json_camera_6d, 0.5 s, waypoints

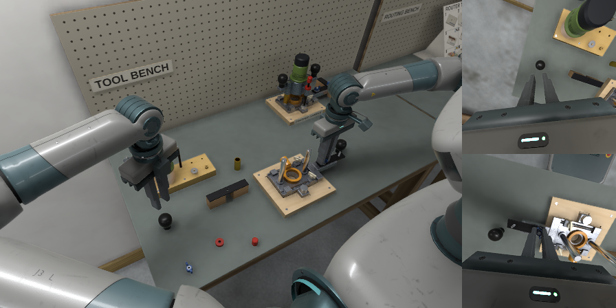R 298 15 966, 0 70 71, -85 38 -37, 14. L -176 115 747, -1 70 71, 56 -58 59, 20. Base. Camera 761, 0 -70 -71
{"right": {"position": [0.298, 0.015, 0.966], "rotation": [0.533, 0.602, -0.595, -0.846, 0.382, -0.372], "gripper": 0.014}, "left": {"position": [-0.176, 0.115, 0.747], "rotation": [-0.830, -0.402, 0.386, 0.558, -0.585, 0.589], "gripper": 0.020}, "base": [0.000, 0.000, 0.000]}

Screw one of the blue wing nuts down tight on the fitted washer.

{"right": {"position": [0.298, 0.016, 0.967], "rotation": [-0.651, 0.543, -0.530, -0.759, -0.461, 0.460], "gripper": 0.000}, "left": {"position": [-0.176, 0.115, 0.747], "rotation": [-0.830, -0.402, 0.387, 0.558, -0.586, 0.588], "gripper": 0.020}, "base": [0.000, 0.000, 0.000]}
